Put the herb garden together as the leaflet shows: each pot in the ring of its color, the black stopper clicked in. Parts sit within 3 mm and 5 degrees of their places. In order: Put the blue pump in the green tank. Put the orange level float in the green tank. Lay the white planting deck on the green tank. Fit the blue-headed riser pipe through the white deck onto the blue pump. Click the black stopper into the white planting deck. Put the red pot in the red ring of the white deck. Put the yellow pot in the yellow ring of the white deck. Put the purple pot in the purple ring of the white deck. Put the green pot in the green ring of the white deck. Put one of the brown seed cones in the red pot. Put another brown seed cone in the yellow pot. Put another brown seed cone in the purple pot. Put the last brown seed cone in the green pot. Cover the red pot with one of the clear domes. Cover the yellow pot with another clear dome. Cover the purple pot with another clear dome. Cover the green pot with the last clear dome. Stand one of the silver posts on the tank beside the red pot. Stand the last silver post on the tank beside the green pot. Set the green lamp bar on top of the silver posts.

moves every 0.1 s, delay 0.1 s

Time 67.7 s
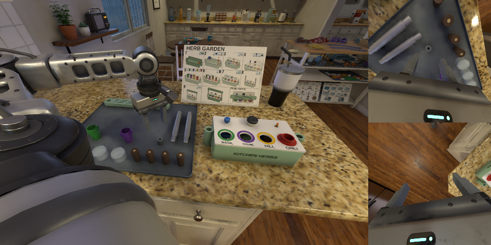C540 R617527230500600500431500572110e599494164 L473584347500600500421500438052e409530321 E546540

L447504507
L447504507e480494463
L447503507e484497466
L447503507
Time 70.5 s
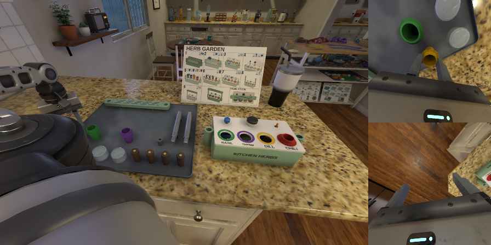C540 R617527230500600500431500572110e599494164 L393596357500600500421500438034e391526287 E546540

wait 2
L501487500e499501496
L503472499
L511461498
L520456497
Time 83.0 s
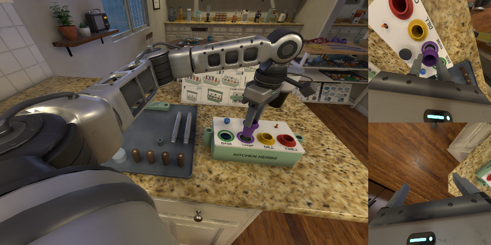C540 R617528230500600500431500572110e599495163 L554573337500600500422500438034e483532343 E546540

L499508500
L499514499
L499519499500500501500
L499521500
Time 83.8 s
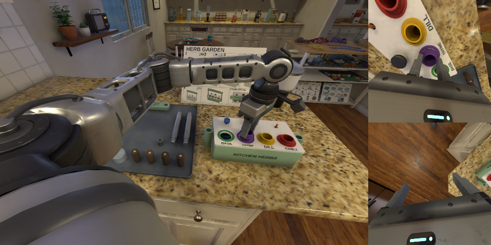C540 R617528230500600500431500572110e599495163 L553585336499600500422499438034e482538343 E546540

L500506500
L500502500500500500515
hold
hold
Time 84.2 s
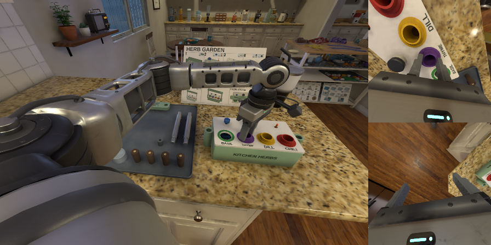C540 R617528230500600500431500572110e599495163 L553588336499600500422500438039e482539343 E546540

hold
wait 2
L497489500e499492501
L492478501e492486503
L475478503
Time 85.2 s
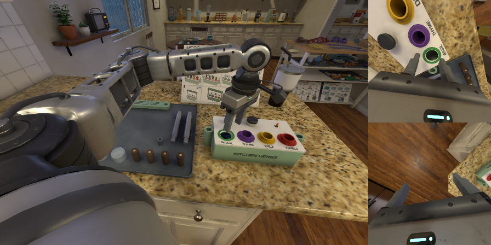C540 R617527230500600500431500572110e599495164 L538578339500600500422500438049e467534345 E546540

L448505506
L447505506
L447505506
L448505507
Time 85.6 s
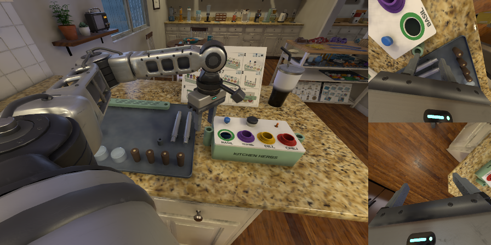C540 R617527230500600500431500572110e599495164 L515580341500600500422500438049e443535343 E546540

L448505507500500500503
L448505506
L448505506
L448505506499500501500
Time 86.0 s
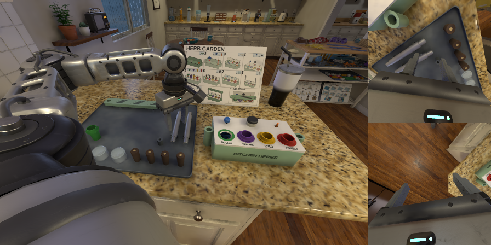C540 R617527230500600500431500572110e599495164 L492582344500600501422500438052e421533332 E546540

L448505506
L448505506e467495462
L448505507
L449505507
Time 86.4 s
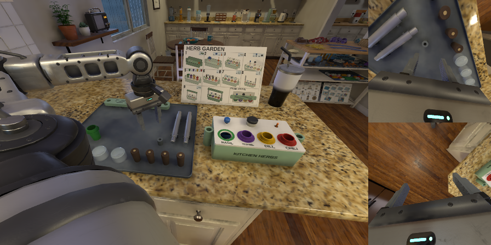C540 R617527230500600500431500572110e599495164 L469584347499600500421499438052e404529316 E546540

L448505506
L448505507
L448505507
L448505507e490499472
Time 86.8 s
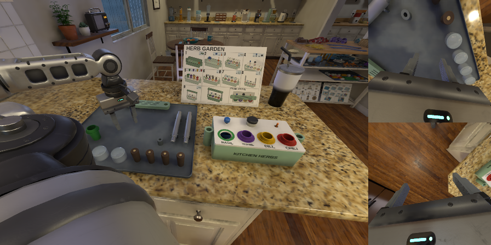C540 R617527230500600500431500572110e599495164 L446586350500600500422499438052e395527300 E546540

L448504506500500500500e492501475
L449504506e494501479
L451505506
L460504505
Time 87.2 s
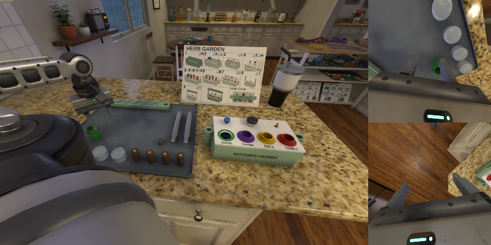C540 R617527230500600500431500572110e599495164 L424589353500600499422500438052e392526289 E546540

L470503503
L484501502
hold
hold
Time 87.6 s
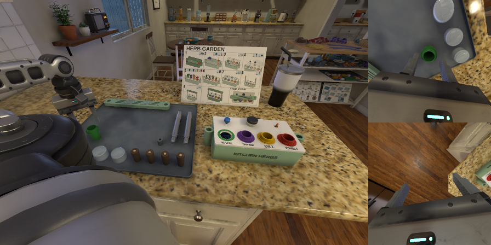C540 R617527230500600500431500572110e599495164 L410590354500600499422500438052e391526286 E546540

hold
L501507501
L501513502501500500500
L501515502
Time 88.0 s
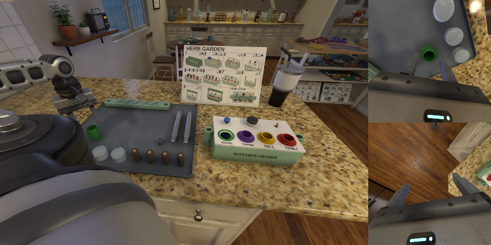C540 R617527230500600500431500572110e599495164 L410591355500600500422499438052e391526286 E546540

L500513501
L500507500
L500502500
hold
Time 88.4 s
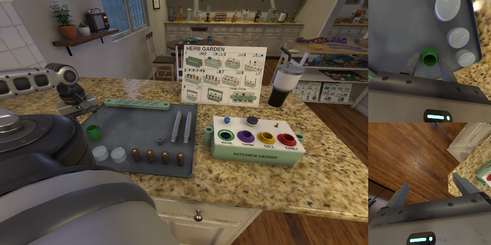C540 R617527230500600500431500572110e599495164 L411596355500600500422500438052e391527287 E546540

L500500500500500500473
hold
hold
hold
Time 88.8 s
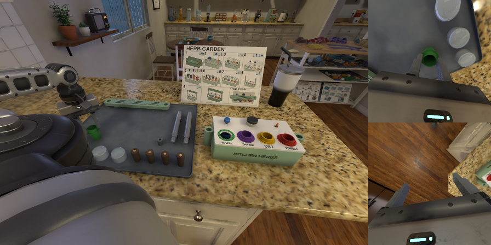C540 R617527230500600500431500572110e599495164 L411596355500600500422500438035e391527287 E546540

hold
hold
L508491499
L518483498
L533482496e501500505
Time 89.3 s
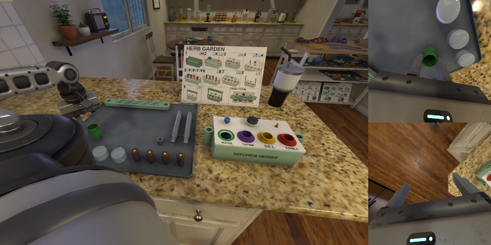C540 R617527230500600500431500572110e599495164 L413593355500600501422500438034e391527287 E546540

L546484494
L552487494
L553490493
L554491493
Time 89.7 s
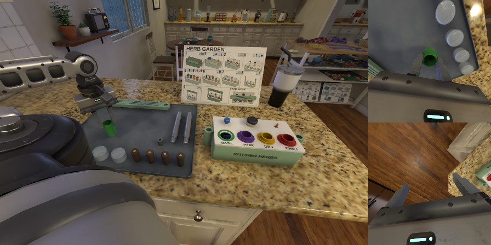C540 R617528230500600500431500572110e599495164 L433587352499600501422500438034e392526291 E546540

L554490493e511506530
L554490493
L554491494
L553491493
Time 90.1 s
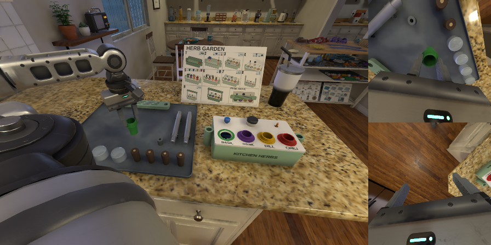C540 R617527230500600500431500572110e599495164 L456582349499600501422500438034e397527304 E546540

L553491493
L554491493
L554491494
L554490494
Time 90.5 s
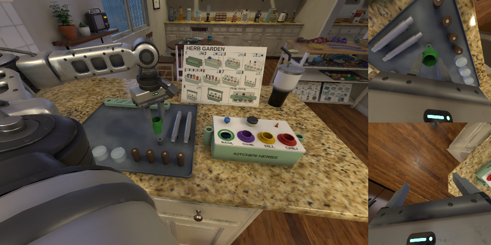C540 R617527230500600500431500572110e599495164 L480579346499600500422500438034e410530322 E546540

L554490493
L554491493e549504531
L554491494e553500527
L553491494
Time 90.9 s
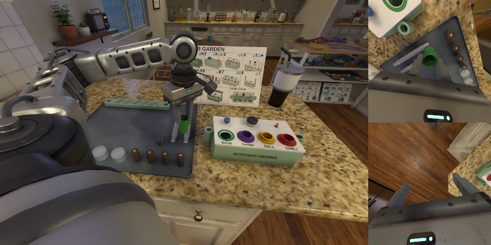C540 R617528230500600500431500572110e599495164 L503575343499600500422500438034e430534337 E546540

L553491493
L554493493
L552495493
L541501495
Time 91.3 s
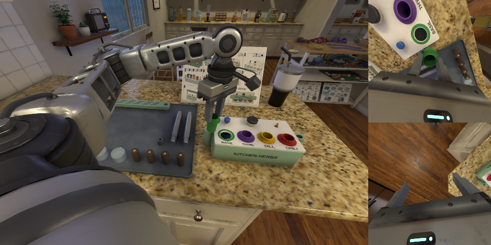C540 R617527230500600500431500572110e599495164 L527571340499600500422499438034e454533345 E546540

L528505497
L514505498
hold
hold
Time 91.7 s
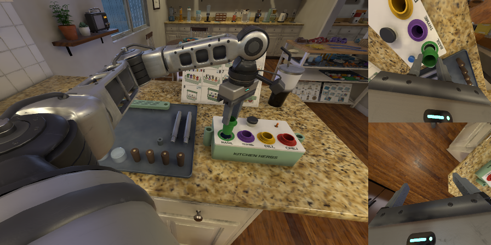C540 R617527230500600500431500572110e599495164 L537572339500600500422500438034e468533345 E546540

hold
L500507500
L500515500500500501500
L500520500
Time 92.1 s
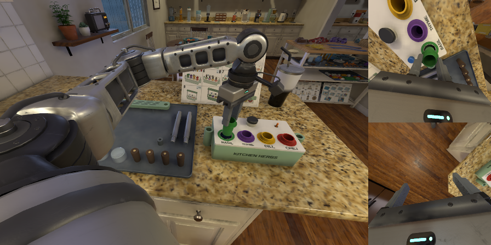C540 R617527230500600500431500572110e599495164 L537574339499600500422500438034e467534345 E546540

L500521500
L499520500
L500516500e497502500
L500513500e498501500
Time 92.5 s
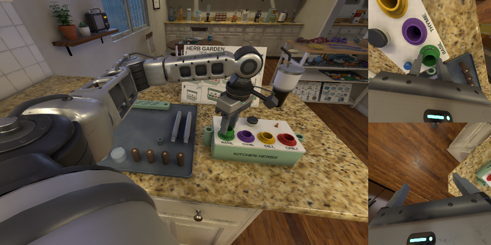C540 R617527230500600500431500572110e599495164 L537583338499600500422499438034e467538345 E546540

L500510500
hold
L500502500500500500515
L500500500
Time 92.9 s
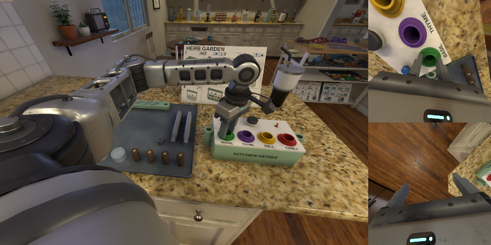C540 R617527230500600500431500572110e599495164 L537587338499600500422499438037e466538345 E546540

hold
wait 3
L499490500
L495481498
L482481493
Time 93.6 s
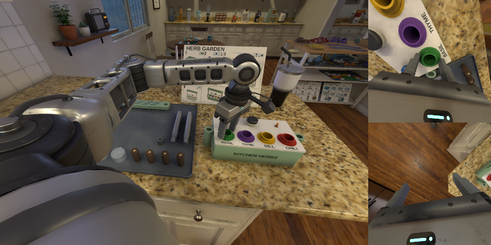C540 R617527230500600500431500572110e599495164 L537585338499600500422499438049e466538345 E546540

L468489487500500500497
L460499484
L457507483
L457511483499500500500
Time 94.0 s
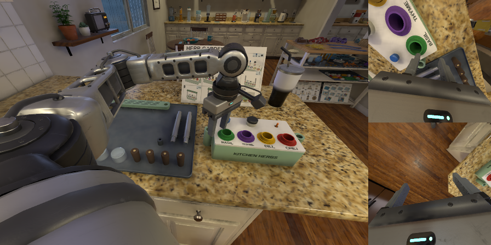C540 R617527230500600500431500572110e599495164 L525580334499600501422500438046e455536345 E546540

L458513483499500500497
L460515483
L463516485
L472515489
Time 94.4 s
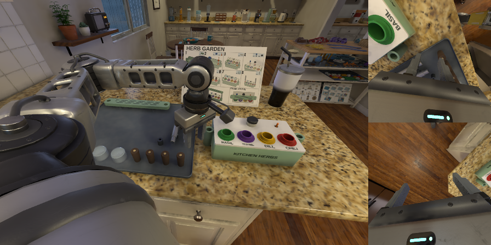C540 R617527230500600500431500572110e599495164 L507586326500600500422500438043e436537340 E546540

L482514493
L492509496
L498503499
hold
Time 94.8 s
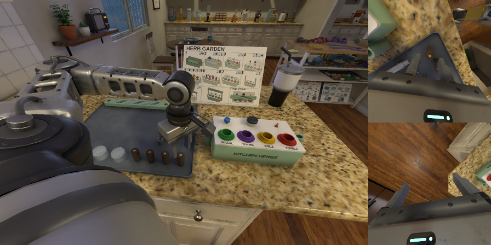C540 R617527230500600500431500572110e599495164 L498591323500600500422500438043e427536336 E546540

hold
L500506500
L500511500500501499500
L500513500
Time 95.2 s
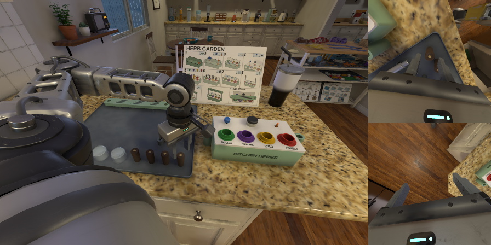C540 R617527230500600500431500572110e599495164 L498593323500600500421500438043e427536336 E546540

L499511500
L500506500
L500502500
hold
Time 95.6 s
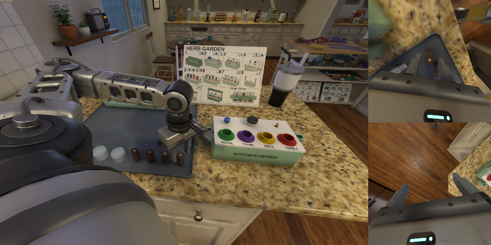C540 R617527230500600500431500572110e599495164 L498597323500600500421500439043e427537335 E546540

hold
L500500500499500500472
hold
hold
hold
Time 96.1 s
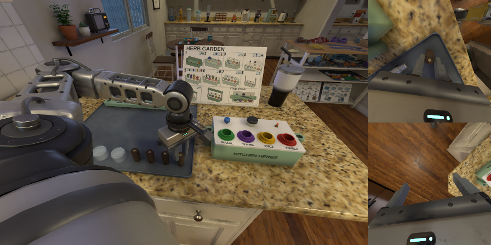C540 R617527230500600500431500572110e599495164 L498597323500600499421500439026e427537335 E546540

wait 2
L501487500
L504473500
L514463501
L525460503e530492516
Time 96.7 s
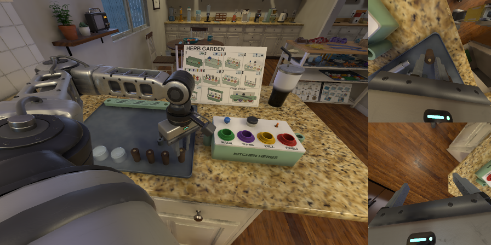C540 R617527230500600500431500572110e599495164 L499589323501600499421500439026e427536336 E546540

L535462505e542492518
L542467505
L547474505
L549479505
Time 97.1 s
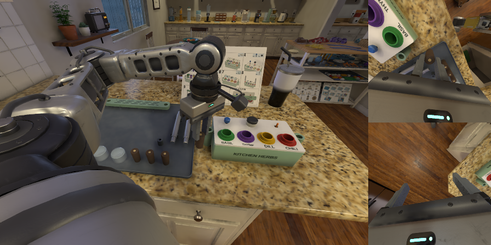C540 R617527230500600500431500572110e599495164 L515573325500600499421499439026e444534343 E546540

Re500500500 L551482505e551487505
L551484506e548483501
L552486506e548485497
L552489506e549488493
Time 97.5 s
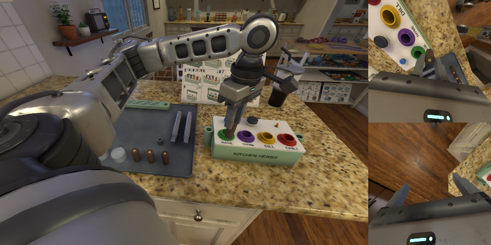C540 R617527230500600500431500572110e599494164 L538565327500600499421499438026e467529345 E546540

L553493506
L554495507
L554498507
L553502507
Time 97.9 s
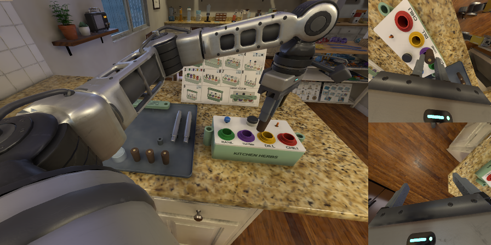C540 R617527230500600500431500572110e599494164 L561562330500600499421499439026e489524341 E546540

L553507507
L550511506
L537517505
L521520504
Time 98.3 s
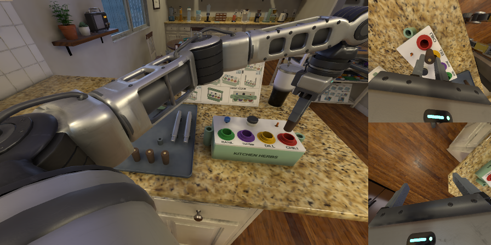C540 R617527230500600500431500572110e599494164 L583565332500600499421499439026e510523329 E546540

L509514503
hold
hold
hold
L500509501500499500500
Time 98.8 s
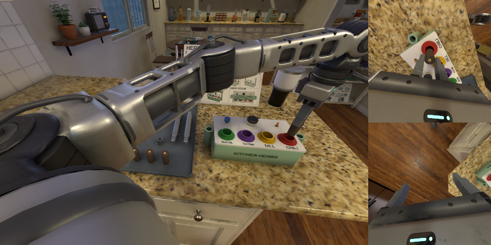C540 R617527230500600500431500572110e599494164 L586569332500600499421500439026e515526325 E546540

L500519501
L499525500
L499525500e499509503
L500523500
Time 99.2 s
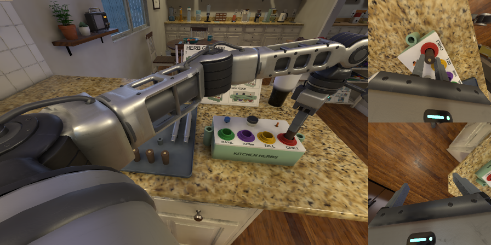C540 R617527230500600500431500572110e599494164 L586576332500600499422500438026e515529326 E546540

L501517500
L500510500
L499504500500500500511
hold
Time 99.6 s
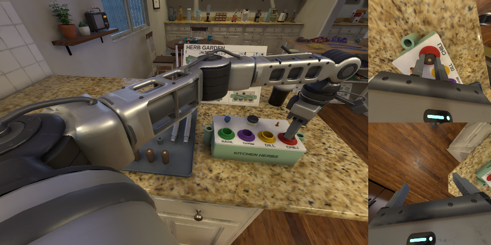C540 R617526230500600500431500572110e599494164 L586583332500600499422500438026e514532326 E546540

L500500500
hold
hold
hold
L492492499
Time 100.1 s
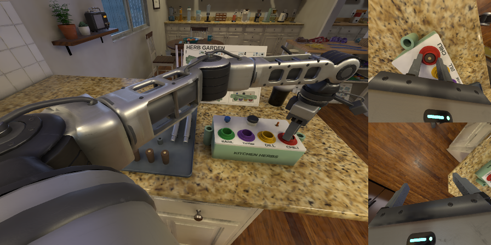C540 R617526230500600500431500572110e599494164 L586583332500600499422500438037e514532326 E546540

L481485499
L465487498499500499500
L452493496498500499503
L445497496
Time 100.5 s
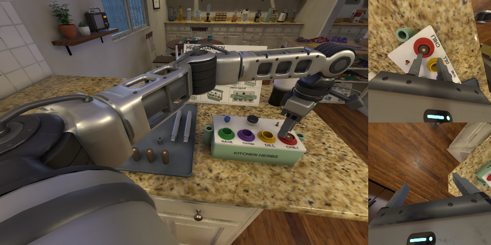C540 R617526230500600500431500572110e599494164 L578579332501600499422500438037e505531333 E546540

L445499495498500500500e448501522
L445500495498500500500
L445500495498500499500
L444501495
